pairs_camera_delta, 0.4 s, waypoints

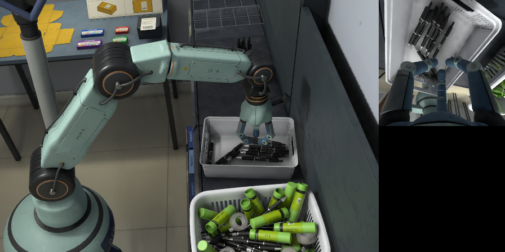R 191 36 1240, 8 72 69, -18 69 -70, 19, tips 0 -18 145, 15 8 145, -15 8 145. Base. Camera 1012, -8 -71 -69

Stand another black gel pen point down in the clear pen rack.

position x=+24 y=+49 z=+45 rotation rx=+0.0 ry=+0.4 rz=+0.0 grip=-5 thumb thumb_x=+0 thumb_y=-1 thumb_z=+1 index index_x=+1 index_y=+0 index_z=+1 middle middle_x=+0 middle_y=+0 middle_z=+1 | base forward=+0 left=+0 turn_left=+0.0
